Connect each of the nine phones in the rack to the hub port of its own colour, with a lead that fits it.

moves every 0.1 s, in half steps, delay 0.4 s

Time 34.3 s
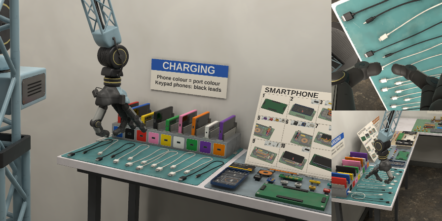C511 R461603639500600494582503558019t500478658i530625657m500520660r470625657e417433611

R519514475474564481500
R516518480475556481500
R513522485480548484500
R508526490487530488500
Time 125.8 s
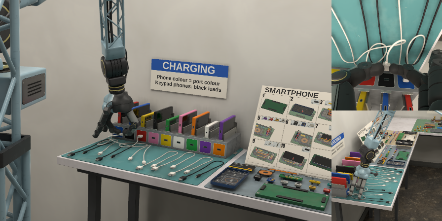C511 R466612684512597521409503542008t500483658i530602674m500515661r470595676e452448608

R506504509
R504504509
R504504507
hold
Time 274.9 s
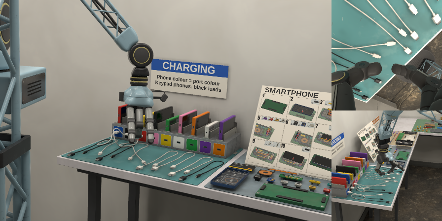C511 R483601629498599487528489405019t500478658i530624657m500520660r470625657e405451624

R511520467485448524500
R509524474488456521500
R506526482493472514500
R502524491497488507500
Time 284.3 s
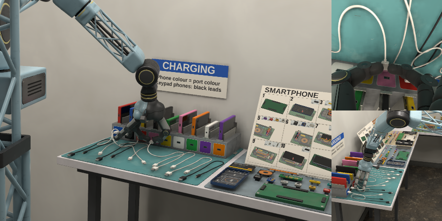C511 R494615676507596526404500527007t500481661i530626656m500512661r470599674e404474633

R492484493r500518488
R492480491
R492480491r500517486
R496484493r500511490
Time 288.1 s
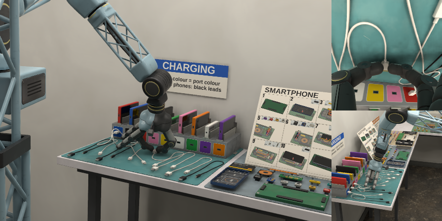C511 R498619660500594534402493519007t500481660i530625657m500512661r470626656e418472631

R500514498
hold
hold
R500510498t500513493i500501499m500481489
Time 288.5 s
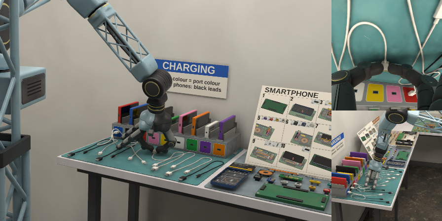C511 R498619660500594534402493519007t500481660i530625657m500512661r470626656e418472631

R498508498t500500501i500501500m500499500
R498504500t500499500m500501500
hold
R500502500502500500500t500498500
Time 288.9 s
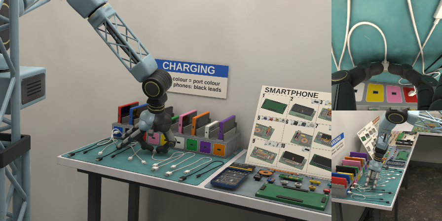C511 R498619660500594534402493519007t500481660i530625657m500512661r470626656e418472631

R500502500504498499500t500498500i500499501m500501500
R500500498504496499500t500494500m500505500
R500502498506496499500t500495499i500500501m500507500
R500502498506496499500t500497498m500505499r500499501
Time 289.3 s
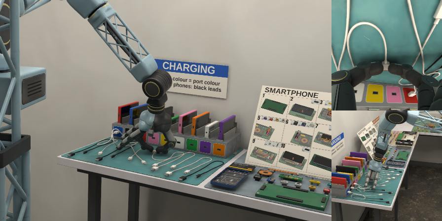C511 R498620660500594534402493519009t500481660i530625656m500513661r470626656e418472631

R500502498504496499500
R500502500504498499500t500500499
R500502500t500502500
hold
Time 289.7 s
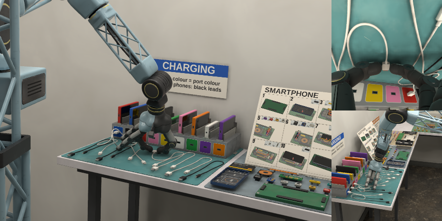C511 R498620660500593537402493517016t500477660i530625657m500517661r470626656e419472631

R500500498500498500500t500502500
Rt500502500
hold
hold
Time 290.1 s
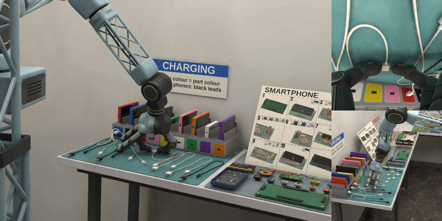C511 R498620660500592539401493515019t500477658i530624658m500519660r470625657e420472631

R500500502500504500500
R501500504500506500500i500501498
R501500504500506500500
R500500502500504500500i500502498
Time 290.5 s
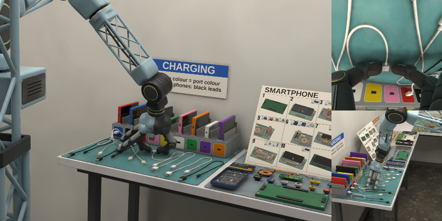C511 R498620660499592539401493514017t500479658i530624658m500519660r470625657e420472631

R500502502i500505495
Ri500506494
hold
Rt500499500i500505495
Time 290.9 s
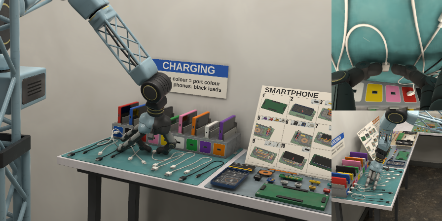C511 R498620660501592539402493517017t500479658i530622659m500519660r470625657e419472631

Ri500504496
Ri500503497
Rt500501501i500501499m500498500
Rt500504501m500495500
R500500500m500495500
R500500500t500504500m500495500
Rt500504500m500495500
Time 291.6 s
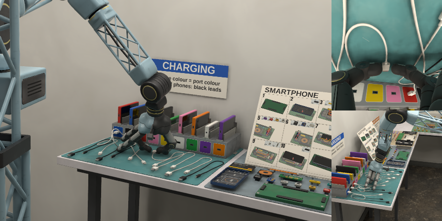C511 R498621661501592539402493518016t500479657i530623659m500519660r470625657e419472631

Rt500502499m500495498r500498502
Rt500503498i500499501m500494497r500495504
Ri500498502r500495505
Rt500504498i500497503m500493497r500495504
Ri500495504m500493496r500493506
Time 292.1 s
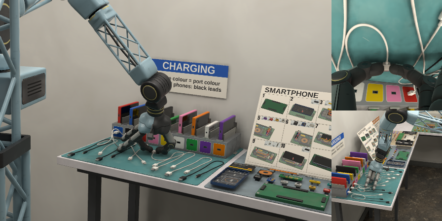C511 R498620661501592539402493518009t500483659i530622659m500514661r470625657e419472631

Ri500493505m500492496r500492506
Rt500505497i500493505m500491495r500492506
Rt500506497i500493505m500490495r500496503
R504498501501502496500t500506496r500495503
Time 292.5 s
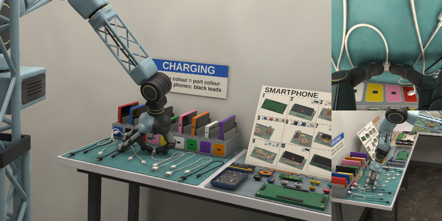C511 R498620661501592539402493518009t500482658i530620661m500514661r470618662e419472631

R504494501503502495500t500507496i500494504m500489494
R502490502i500494504m500488494r500496502
R502486502505502495500t500508495i500496503m500487493r500494503
R500482502505502495500i500498502r500493504
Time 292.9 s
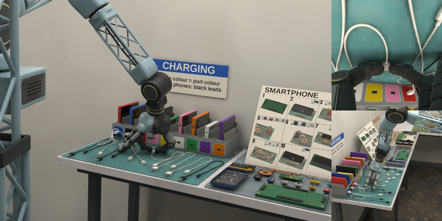C511 R497620661500592539402492518008t500482658i530616664m500514661r470611668e420471630

R498478502505502497500r500492504
R499478504505500497500t500506497i500501499m500490495r500493504
R498484502505500497500t500504498m500493497r500494503
R498490500i500499500r500497501
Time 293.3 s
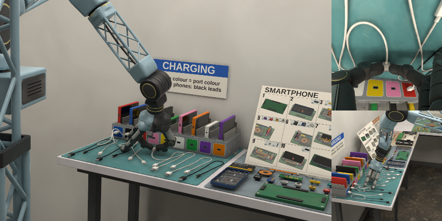C511 R498617661502591542402494519008t500482658i530607671m500514661r470604672e419469630

R498492502i500497501r500499500
Ri500496502r500501499
Ri500495503
Ri500494503
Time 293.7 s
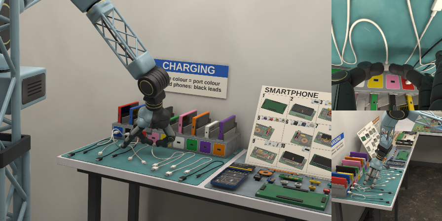C511 R498614661504589545402495519008t500482659i530608670m500514661r470597676e418466629

hold
Rt500505497i500498501m500492495r500502499
R498498500t500508496m500487493r500503499
R498496502498500500500t500510494i500499500m500484490r500501500
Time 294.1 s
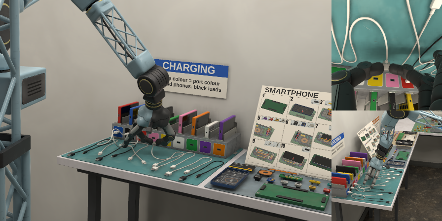C511 R497613662504589545402495519008t500482659i530602673m500514661r470597675e417466629

R496494503496502501500i500497501r500499501
R495494505494502501500t500511493i500496502m500483490r500497502
R493494508494500501500r500497501
R493492508492502502500i500498501r500497501
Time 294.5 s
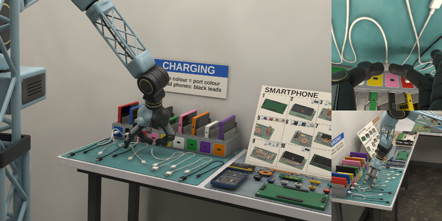C511 R497612662504589545402495519008t500482659i530600674m500514661r470599674e417465629

R491492508492502502500
R492492510492502502500
R492494510492502502500
R492494510492502502500
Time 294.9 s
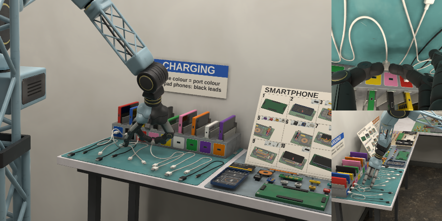C511 R496611663503591540402494521008t500482659i530596676m500514661r470595676e415464629

R492496510492502502500
R494496509494504501500
R496498509496504501500
R496498509496502501500
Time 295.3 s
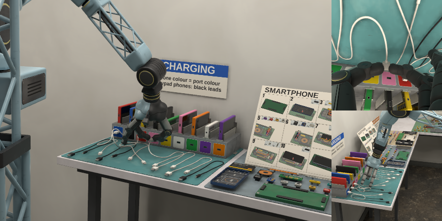C511 R494610665502594535403494522008t500482659i530595676m500514661r470595676e412463629

R496498509496502501500
R495498507496502501500
R495500507
R497500507498502500500
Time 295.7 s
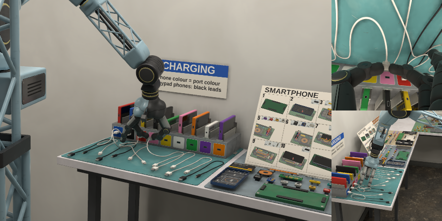C511 R493609667502595532403494525008t500482659i530595676m500514661r470595676e410463629

R497500507
R497498505498502500500
R499498504
R499500504498502500500
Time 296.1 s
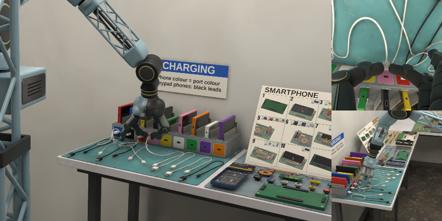C511 R492609669502596529404494526008t500482659i530595676m500514661r470595676e409464630

hold
hold
hold
Ri500515492r500515492
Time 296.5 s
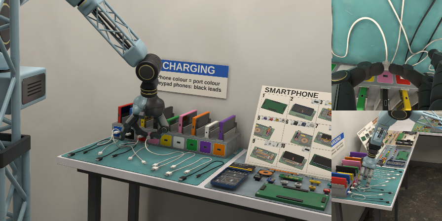C511 R492609670502596528404494528008t500482659i530595676m500514661r470595676e408465630

Ri500519489r500519489
Ri500519488r500519489
Ri500518487r500518487
Ri500514489r500514489
hold
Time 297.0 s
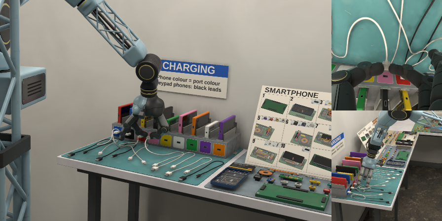C511 R492609670502596528404494528008t500482659i530603673m500514661r470602673e407465630

hold
Ri500502498
hold
hold
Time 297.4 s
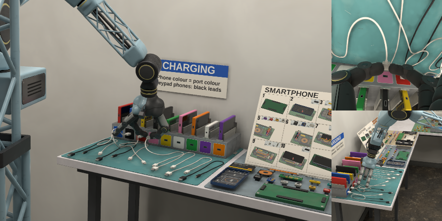C511 R492609670502596528404494528008t500482659i530625657m500514661r470624658e407465630

Rt500505498i500499501m500494497r500498502
Rt500508496i500496504m500488494r500494505
Rt500511493i500492507m500483490r500491508
Ri500491507r500492507
Ri500492507r500492506
Ri500492506r500492506
Ri500492505r500493505
Ri500495503r500492505
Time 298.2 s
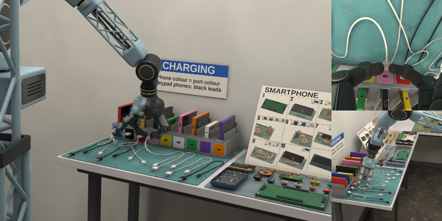C511 R492609670502596528404494528008t500483659i530619662m500514661r470619662e407465630

hold
hold
Ri500505497r500495503
hold
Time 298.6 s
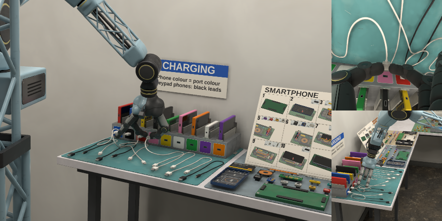C511 R492609670502596528404494528008t500483659i530607671m500514661r470610669e407465630

hold
hold
hold
hold
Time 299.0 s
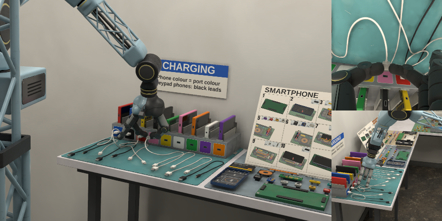C511 R492609670502596528404494528008t500483659i530604673m500514661r470603673e407465630

hold
Ri500507495r500513491
Ri500508494r500517488
Ri500508494r500517488
Ri500507494r500516488
Ri500507494
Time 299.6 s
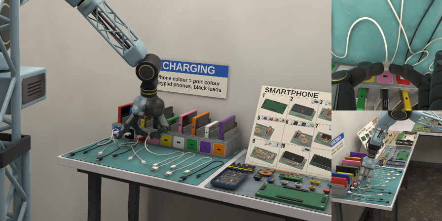C511 R492609670502596528404494528008t500483659i530608670m500514661r470601674e407465630

Ri500507494
Ri500507494
hold
hold
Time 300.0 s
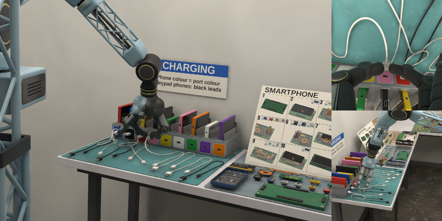C511 R492609670502596528404494528008t500483659i530615666m500514661r470622659e407465630

R499502506
R501506512500502498500
R500512518
R501516524500502498500
R503516526500504498500
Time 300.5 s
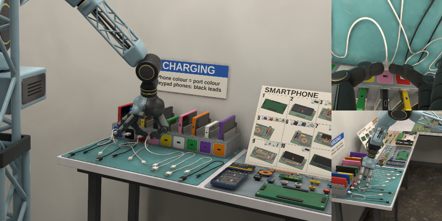C511 R492609670502596528404494528008t500483659i530617663m500514661r470626656e407465630

R503514526499504496500
R504510520
R505506513500502498500
R505502505
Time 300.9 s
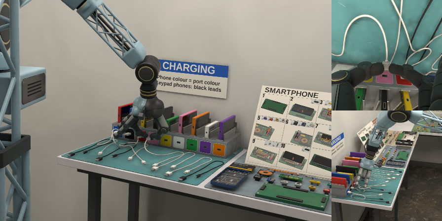C511 R492612674504596527405496529008t500483659i530617663m500514661r470626656e407469631

hold
hold
hold
R501498506500500498500
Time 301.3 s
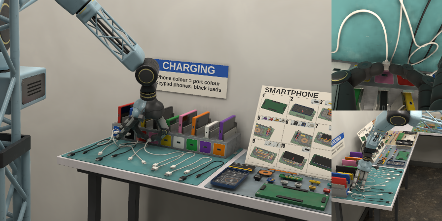C511 R493614678506596526405498531008t500483659i530617663m500514661r470626656e406472632

R504498509
R504498509499500496500
R506498507
R501498506
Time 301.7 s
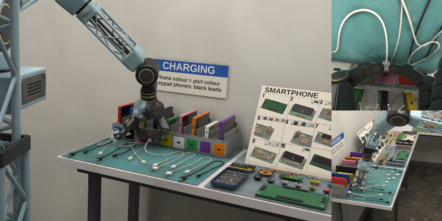C511 R493614679507596527405498532008t500483659i530617663m500514661r470626656e405472632

R501500506
hold
R503502504
hold
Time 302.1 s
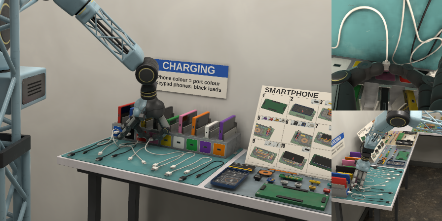C511 R494613681509596526405500532008t500483659i530617663m500514661r470626656e405473633

R501502504
R501500506
hold
R503500505
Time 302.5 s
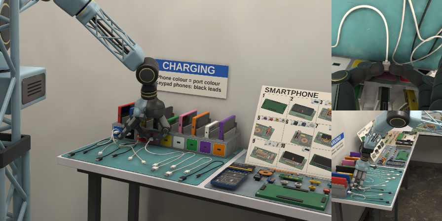C511 R495613681508596526405500532008t500483659i530617663m500514661r470626656e405473633

R503500505498500500500
hold
hold
R501500506498500500500
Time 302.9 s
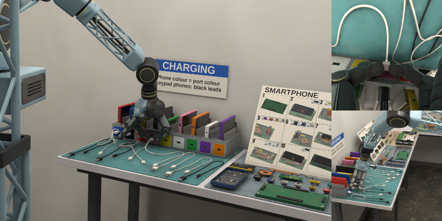C511 R495613682508596526405500531008t500483659i530617663m500514661r470626656e405474633

R501500506494500501500
R501500506495500503500
R501500506495500503500
R503500505496502501500
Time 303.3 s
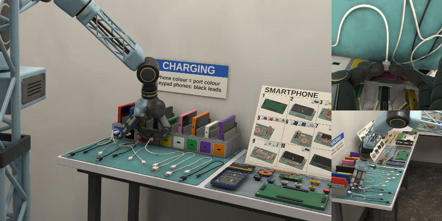C511 R495613682508597525405500531008t500483659i530617663m500514661r470626656e405474633

Ri500507494
hold
R503500505502502500500i500507494
R503500505504502497500i500505495r500499501
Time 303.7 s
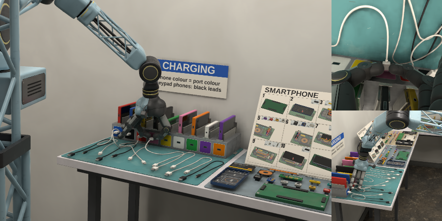C511 R495613682506598521405500531008t500483659i530617663m500514661r470626655e405476634

R501502506504502497500
R501500506504502497500i500503497
hold
hold
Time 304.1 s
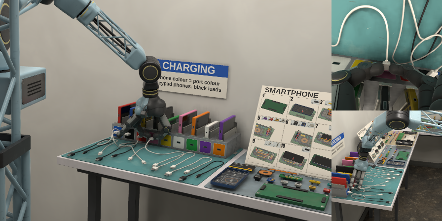C511 R495613682507597522405500531008t500483659i530624658m500514661r470627655e405476634

hold
R503500505498502500500
R503500505496502503500
R502500508496502503500
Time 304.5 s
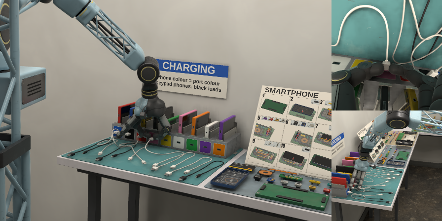C511 R495613682508597523405500532008t500483659i530624658m500514661r470626655e404475633

R502500508496502501500
R503498505498502500500
R503500505
R503500505502502500500
R503500505504502499500
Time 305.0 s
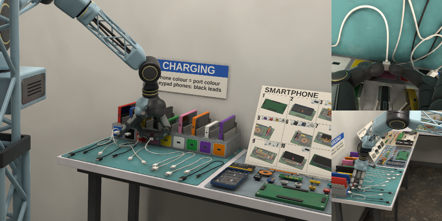C511 R495613682507597521405500531008t500483659i530624658m500514661r470626655e405476634

R503500505504502499500
R503500505504502497500
hold
R503500505502502500500
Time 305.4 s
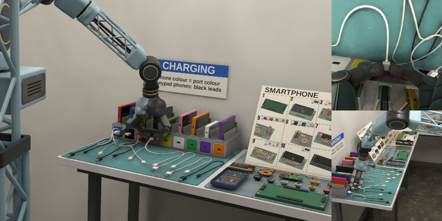C511 R495613682507597521405500531008t500483659i530624658m500514661r470626655e405476634

hold
hold
R501500504502504500500
R501500504504504499500
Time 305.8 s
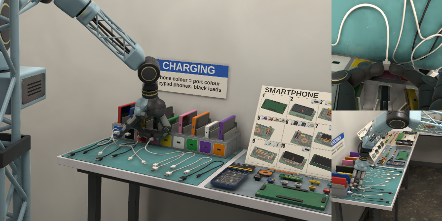C511 R495613682508597523405500531008t500483659i530624658m500514661r470626655e405475633

R501500504504504497500
R501500504504504497500
R501500504504504499500
hold
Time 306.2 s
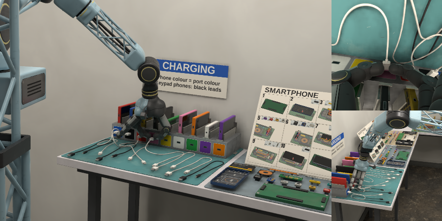C511 R495613682508597525405500531008t500483659i530624657m500514661r470626655e405474633

R503500505
hold
R503500505498504500500
hold
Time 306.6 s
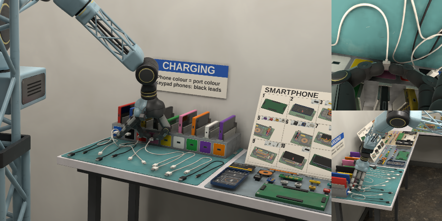C511 R495613682510596527405501532008t500483659i530624657m500514661r470626655e405473633

R503498505498502500500
hold
hold
Rt500500499i500501499m500501499r500498502
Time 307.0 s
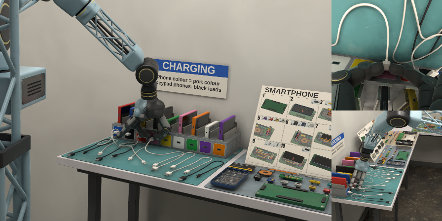C511 R495613682509596526405501532008t500483659i530624657m500514661r470627655e405474633

Rt500496499m500505499
R501500504t500494499m500507499r500497503
Rt500493500
Rm500503500r500498502
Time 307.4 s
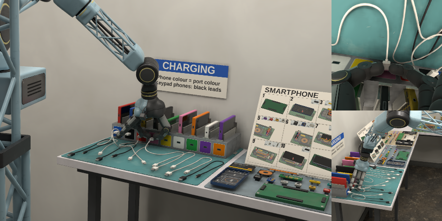C511 R495613682509596526405501531008t500483659i530624657m500514661r470627655e405474633

Rt500496500r500497503
Rm500499500
hold
Rt500499501
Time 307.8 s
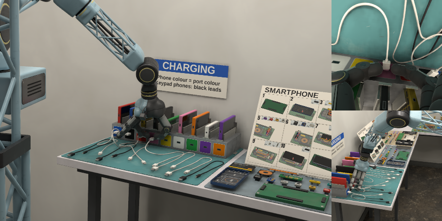C511 R495613682509596526405501531019t500478657i530623658m500520660r470626656e405474633

Rr500497502
R502500502
R499502496t500500501
R496502493500504500500
R494504489506504501500t500501501r500496503
R493504487515502503500t500502500r500499501
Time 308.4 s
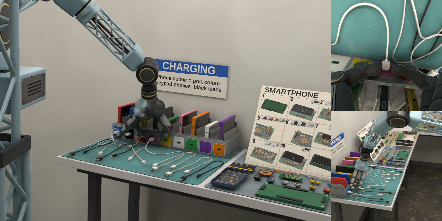C511 R495613682509596526405500531020t500476657i530623658m500520660r470625656e405474633

R495506487523502503500r500502499e527480492
R494506489525502503500r500502499e525484493
R492508491525500503500r500501499
R496506493527500502500
